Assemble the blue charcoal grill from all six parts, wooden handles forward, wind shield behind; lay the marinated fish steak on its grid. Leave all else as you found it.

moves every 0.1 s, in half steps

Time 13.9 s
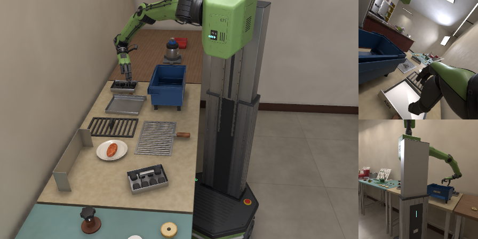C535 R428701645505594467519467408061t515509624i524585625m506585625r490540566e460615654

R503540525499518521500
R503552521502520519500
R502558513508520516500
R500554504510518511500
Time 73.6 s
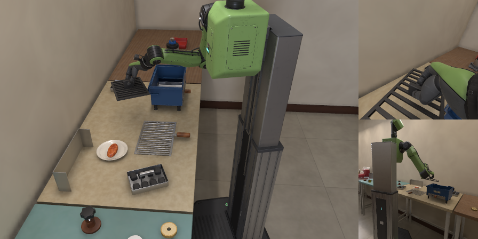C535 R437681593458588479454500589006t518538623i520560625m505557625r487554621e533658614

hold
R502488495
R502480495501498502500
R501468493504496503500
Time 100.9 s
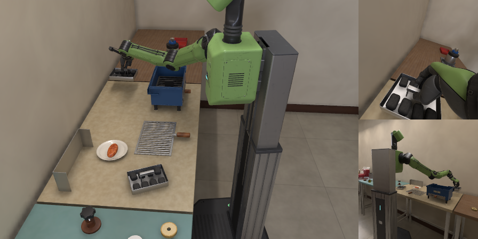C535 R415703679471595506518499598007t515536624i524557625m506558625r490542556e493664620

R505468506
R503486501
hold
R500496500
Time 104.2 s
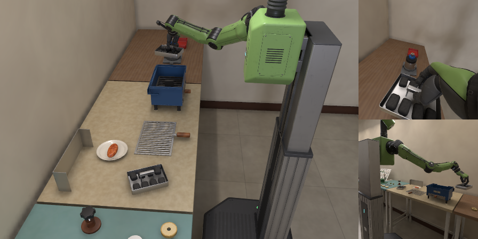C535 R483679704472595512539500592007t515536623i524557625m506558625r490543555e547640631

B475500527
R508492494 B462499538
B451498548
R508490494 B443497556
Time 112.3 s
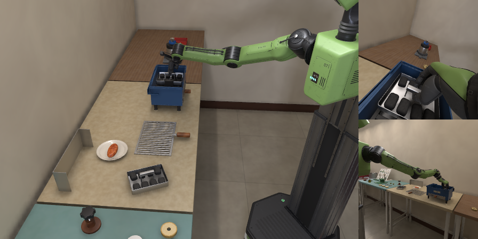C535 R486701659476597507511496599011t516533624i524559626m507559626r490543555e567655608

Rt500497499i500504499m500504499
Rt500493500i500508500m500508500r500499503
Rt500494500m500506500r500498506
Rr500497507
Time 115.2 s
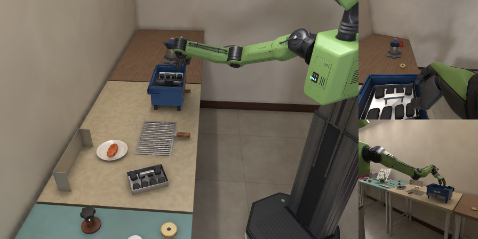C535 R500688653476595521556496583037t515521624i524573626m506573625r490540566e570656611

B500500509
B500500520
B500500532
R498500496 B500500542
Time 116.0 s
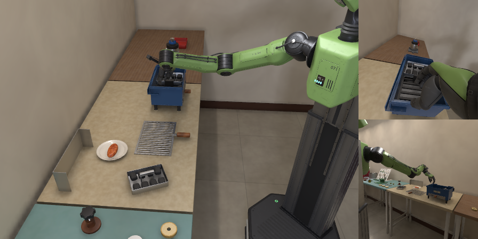C535 R475688609471595514534496594037t515521624i524573626m506573625r490540566e555656589

B500500577
R501498497 B500500580
R501498497500498500500 B500500582
B500500583
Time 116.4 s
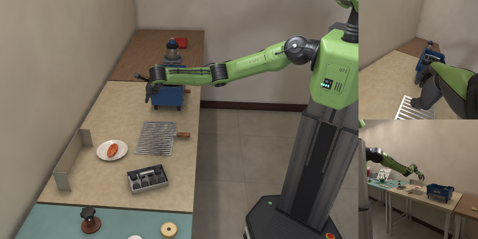C535 R461688563468595507510496599037t515521624i524573626m506573625r490540566e544656563

B500500582
B500500579
B500500575
B500500570
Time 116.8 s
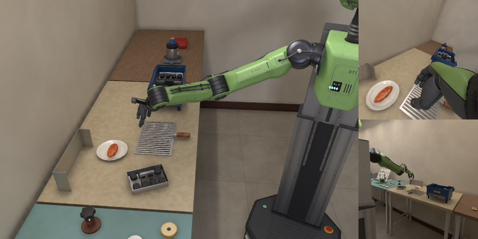C535 R459688516468595500487496599037t515521624i524573626m506573625r490540566e539656535

R501500502 B500500563
B500500556
B500500547
R499498503500500500500 B500500537
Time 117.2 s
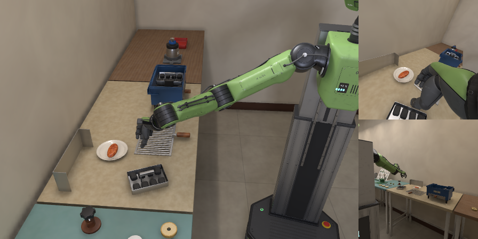C535 R463688485468595495472495596037t515521624i524573626m506573625r490540566e540656514

B500500527
B500500516
R499500503500502500500
hold
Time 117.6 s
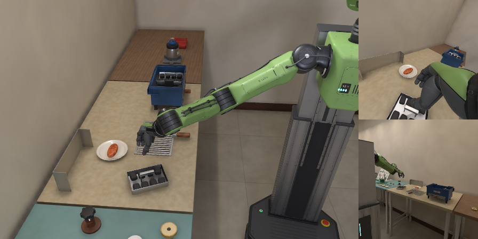C535 R465688478468595494469495595038t515521624i524573626m506573625r490540566e541656508

hold
hold
hold
R508522503502504499500
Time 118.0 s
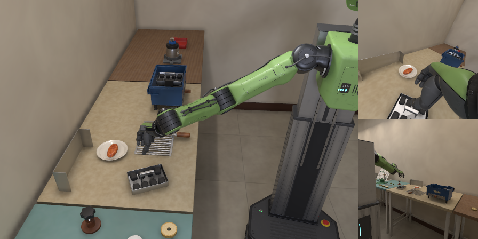C535 R465688478468595494469495595038t515521624i524573626m506573625r490540566e541656508

R517548507504506498500
R517570507503506496500
R512578506501504497500
R506570504
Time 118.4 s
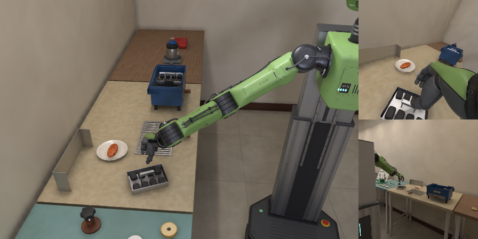C535 R468703480470595497473495596038t515521624i524573626m506573625r490540566e543661508

R501552502498500501500
R498528501
hold
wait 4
R501498497
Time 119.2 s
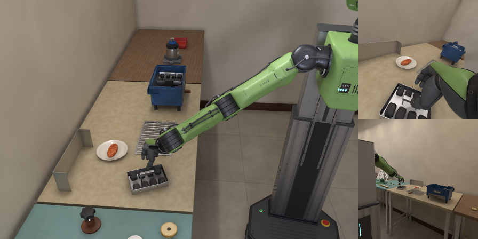C535 R468708480469595496472495596038t515521624i524573626m506573625r490540566e544663507

hold
hold
hold
R497532499497496499500
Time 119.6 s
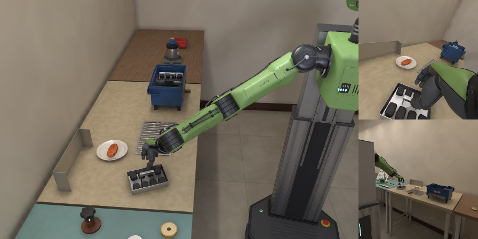C535 R468708479469595495472496596038t515521624i524573626m506573625r490540566e544663507

R495562498496494500500
R496566497495494498500
R497550499496496500500t500504500i500494500m500496500
R497534499496498500500t500505500m500495500
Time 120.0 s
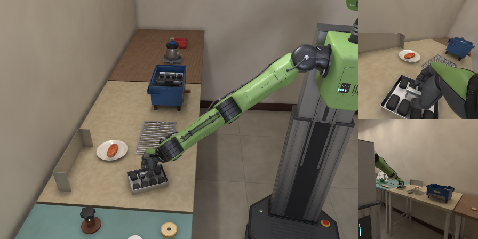C535 R467721479471595491469499595033t515523624i524570626m506571625r490540566e546666506

R500522500t500505500i500494500m500495500
R499510498498498501500t500504500m500496500
R500504500i499497499m500498499
R500500500500500500500t501509498i499495498m500495498r500500498
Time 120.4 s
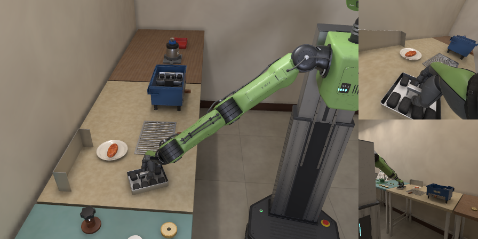C535 R467723479471595490468500595023t515528624i524564625m506566625r490540566e547666505

Rt500504500i500496500m500495500r500500501
Rt500503501m500497501r500500501
Rt500501501i500497501m500497501
Rt500504500i500495500m500495500
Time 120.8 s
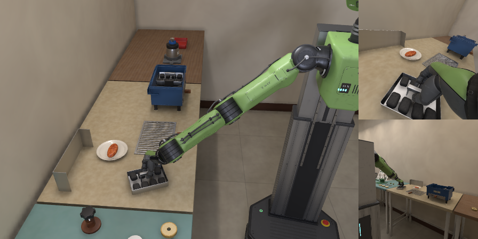C535 R467723479471595490468500595014t515532625i524561626m506561626r490540566e547666505

Rt500505500i500499500m500498500
Rt500505500m500501500
Rt500503499i499496499m500498499
Rt501510496i499491497m500493497r500500498
Rt502517493i498488496m500489495r500500497
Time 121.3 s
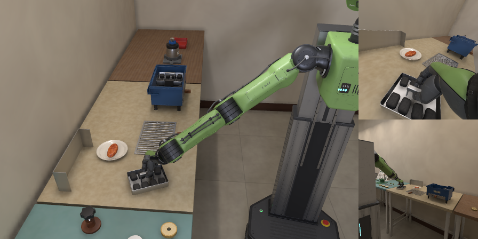C535 R467723479471595490468500595008t515536624i524558625m506559625r490540565e547666505

Rt502520492i498488496m499489495r500500497
Rr500500497
Rr500500497
Rr500500497
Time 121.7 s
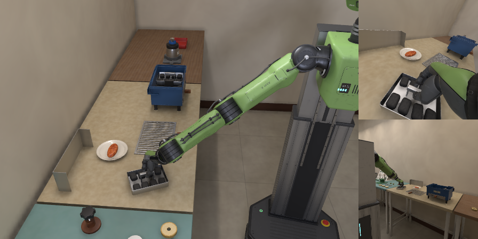C535 R467723479471595490468500595007t515536624i524558626m506558625r490540561e547666505

Rr500500497
hold
R500498500m500491496r500501497
R500490500
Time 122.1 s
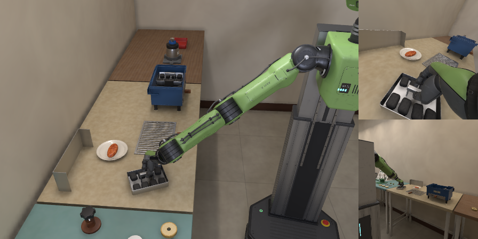C535 R467723479471595490468500595007t515536624i524558626m506558625r490541557e547666505

R500480500503502501500
R499466498r500501499
R500458496503500501500
R504450489502498499500
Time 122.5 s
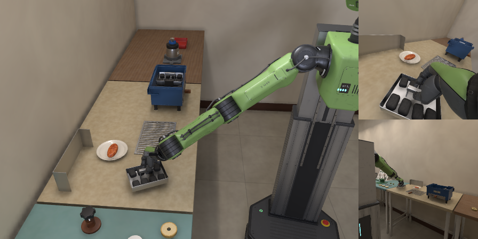C535 R466716479470595492468498595007t515536624i524558626m506558625r490542556e546665506

R505454482502494499500
R505468478502490499500
R505484478500488500500
R504494485500492500500
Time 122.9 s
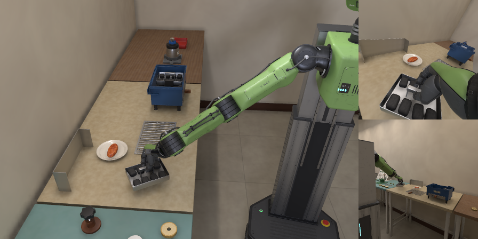C535 R467711474471595490462498592007t515536624i524558626m506558625r490542556e545664506

R502498495500496500500
R502498499
hold
hold
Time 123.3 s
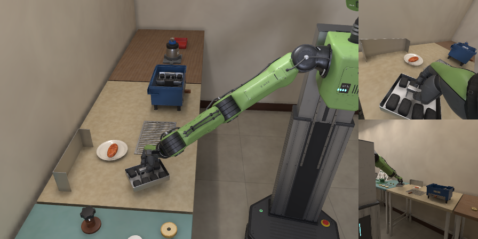C535 R467711474472595490461498592007t515536624i524558626m506558625r490542556e546664506

R500490500e500492500
R500476500e500480500
R502462499e500466500
R503450501e500458500
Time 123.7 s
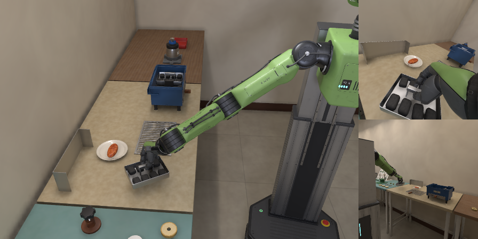C535 R467706474472595490461498592007t515536624i524558626m506558625r490542556e545661506

R503442501e498452501
R503444501e498452501
R502448499e500452500
R502452499e500454500
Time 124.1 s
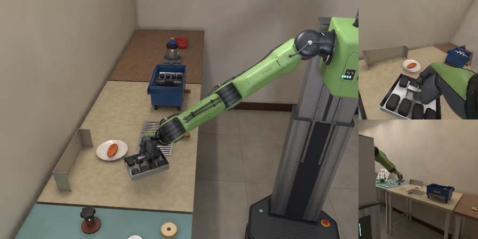C535 R467695474471595490461498592007t515536624i524558626m506558625r490542556e545651506

R500452500e500454500
R503450501e500454500
R503450501e500454500
R503450501e500454500
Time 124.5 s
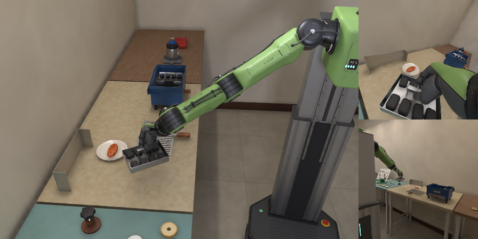C535 R467685474471595490461498592007t515536624i524558626m506558625r490542556e545641506

R503450501e500454500
R502452499e500454500
R500462500e502456499
R503474501e502468499
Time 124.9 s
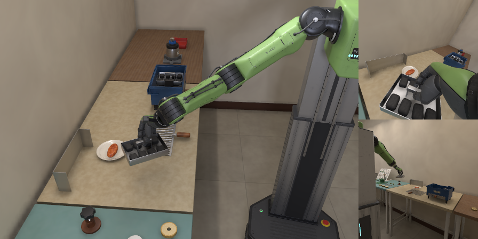C535 R467677474472595490461498592007t515536624i524558626m506558625r490542556e545631506

hold
hold
Rt504520493r500501500
hold
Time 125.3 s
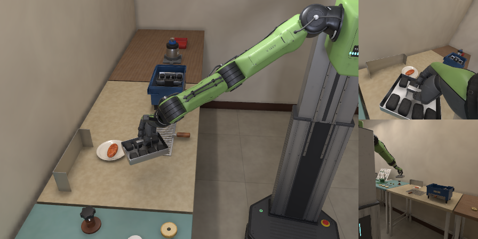C535 R468677474472595490461498592007t515536624i524558626m506558625r490543556e546629506

R500494500
hold
B500500494
B500500484
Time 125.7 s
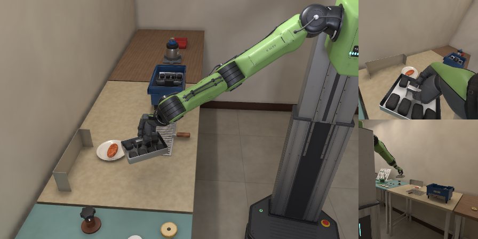C535 R467676476471595490462498593007t516536624i524558626m506558625r490543556e546629507

B500500471
B500500460
R500496504 B500500450
R500496504 B500500441
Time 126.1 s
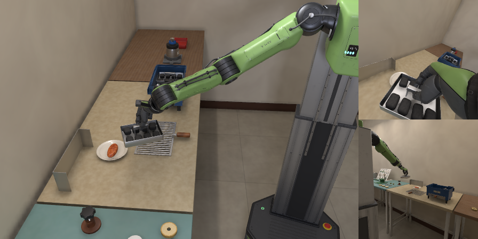C535 R462676501471595494474498597007t516536624i524558626m506558625r490543556e544629519

B500500434
B500500427
R501496502 B500500423
B500500420
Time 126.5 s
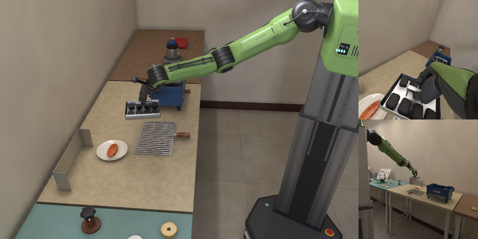C535 R460676545470595501495498600007t516536624i524558626m506558625r490543556e544629544

B500500419
B500500419
B500500421
B500500424
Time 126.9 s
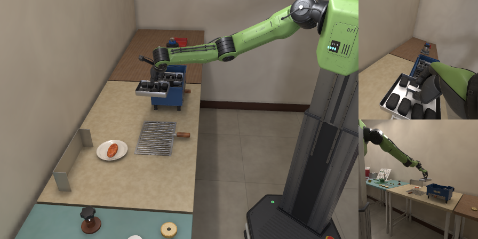C535 R469676591471595508519498598007t516536624i524558626m506558625r490543556e551629571

B500500429
B500500436
R503496496 B500500445
B500500454
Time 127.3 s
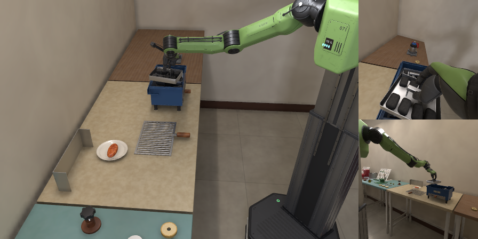C535 R483676625473595513536498593007t516536624i524558626m506558625r490543556e561629591

R502496495 B500500464
B500500475
R500496496 B500500487
R500496496
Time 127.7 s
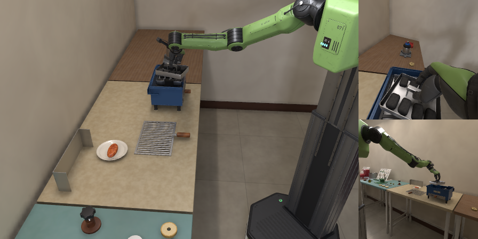C535 R490676635473595514542498591007t516536624i524558626m506558625r490543556e566629599

hold
hold
hold
R502496499
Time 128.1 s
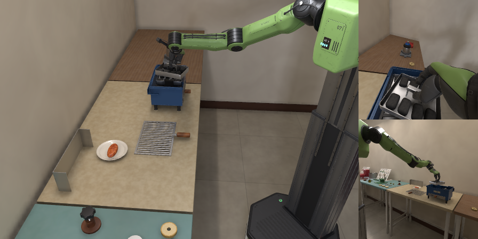C535 R490676635474595514542498591007t516536624i524558626m506558625r490543556e566629599

hold
hold
R496500491500492500500
R488506484500482500500
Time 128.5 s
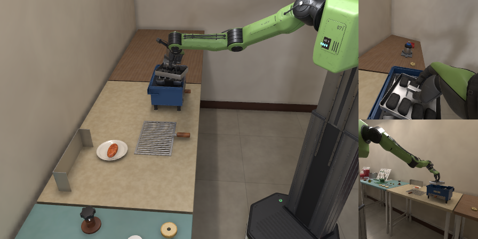C535 R489677634473595513538498592007t516536624i524558626m506558625r490543556e566629599

R484510476502476499500
R481510474502472499500
R483508473502474499500
R484506476502478499500
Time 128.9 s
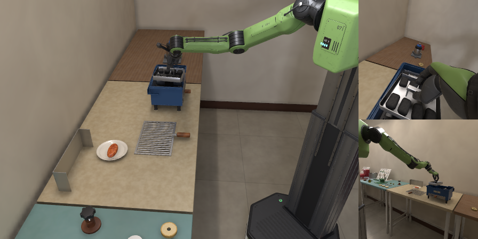C535 R485679629472596509520497598007t516536624i524558626m506558625r490543556e568632599

R489504481501482502500
R491502486501486502500
R495502489500490500500
R497500493500494500500
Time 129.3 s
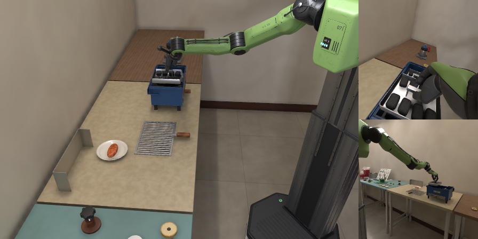C535 R483681626471595507511496599007t516536624i524558626m506558625r490543556e570634599

hold
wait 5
R502496499
hold
hold
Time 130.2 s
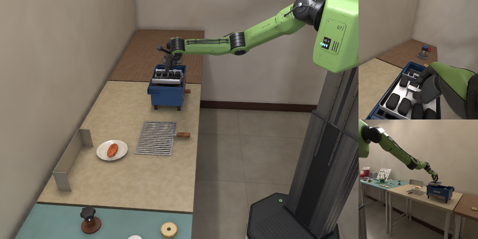C535 R483681626471595507511496599007t516536624i524558626m506558625r490543556e570634599

R502500499t502520492m499491497
R502512499e500516500
R501530497e500532500
R501544497e500544500
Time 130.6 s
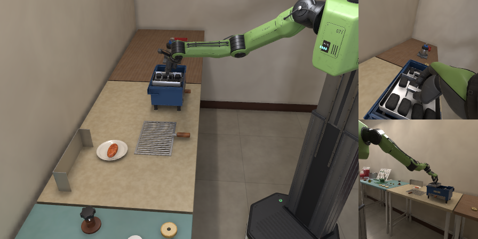C535 R484686626471595507511496599007t515536624i524558626m506558626r490543556e570637599

R499550498e499546498
R500550500e500546500
R499544498e500546500
R501540497e500544500
